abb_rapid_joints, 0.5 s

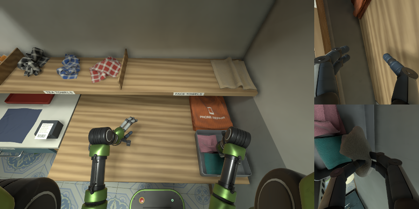R joints 22 -15 124 4 -110 69, 333 -399 193, 0 -59 -81, -1 -81 59, 5, tips 0 -11 144, 12 12 146, -12 9 147. L joints 3 -17 123 12 -90 -36, 475 142 232, 71 -50 -50, -41 29 -87, 79, tips 0 49 146, 12 -48 147, -12 -47 147. Torso joints 772. Base. Head 0 54. Camera 104 0 968, 58 0 -81, 0 -100 0
T_ROB_R: MoveAbsJ [22.4,-15.5,124.0,4.0,-109.8,69.4], vmax, fine, tool0;
T_ROB_R: g_MoveTo 4.7;
T_ROB_R: Set_thumb [0.0,-11.3,143.6];
T_ROB_R: Set_index [11.5,11.6,146.4];
T_ROB_R: Set_middle [-11.5,9.3,146.6];
T_ROB_L: MoveAbsJ [2.5,-17.3,123.5,12.1,-89.8,-35.8], vmax, fine, tool0;
T_ROB_L: g_MoveTo 79.0;
T_ROB_L: Set_thumb [0.0,48.7,145.8];
T_ROB_L: Set_index [11.5,-47.6,146.9];
T_ROB_L: Set_middle [-11.5,-47.2,146.8];
Set_torso [772.5];
Set_base [0.0,0.0,0.0];
Set_head [0.0,54.5];

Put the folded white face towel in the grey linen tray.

T_ROB_R: MoveAbsJ [36.7,-12.5,117.1,7.5,-109.5,55.8], vmax, fine, tool0;
T_ROB_R: g_MoveTo 0.2;
T_ROB_R: Set_thumb [0.0,6.3,134.8];
T_ROB_R: Set_index [11.5,-4.5,139.3];
T_ROB_R: Set_middle [-11.5,-7.2,138.4];
T_ROB_L: MoveAbsJ [2.5,-17.3,123.5,12.1,-89.7,-35.8], vmax, fine, tool0;
T_ROB_L: g_MoveTo 79.6;
T_ROB_L: Set_thumb [0.0,48.9,145.7];
T_ROB_L: Set_index [11.5,-47.9,146.9];
T_ROB_L: Set_middle [-11.5,-47.6,146.8];
Set_base [-0.1,0.1,0.0];
